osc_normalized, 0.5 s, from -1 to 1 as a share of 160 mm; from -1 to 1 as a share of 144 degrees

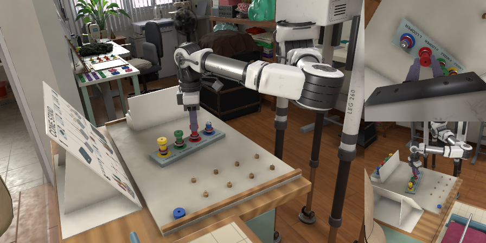R 627 -58 83, 0 0 -100, 55 84 0, 28. Base. Camera 1040 666 501, -41 -80 -44, -86 50 -10

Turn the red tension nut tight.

[0.001, 0.000, -0.002, 0.000, 0.000, -0.052, 1.00, 0.000, 0.000, 0.000]
